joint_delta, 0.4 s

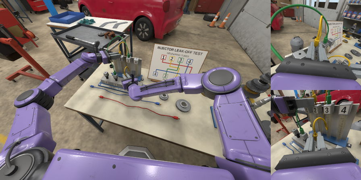R joints 106 5 56 98 -12 64 104, 585 127 136, 86 46 -22, 47 -88 0, 14. L joints 76 49 103 69 147 43 -93, 713 195 216, 57 -81 -13, -82 -57 -2, 14. Torso joints 656. Base. Camera 114 6 586, 61 6 -79, 10 -99 0

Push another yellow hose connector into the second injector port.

R519508510511556473479486 L537498470500468513546486 T498 B500500500
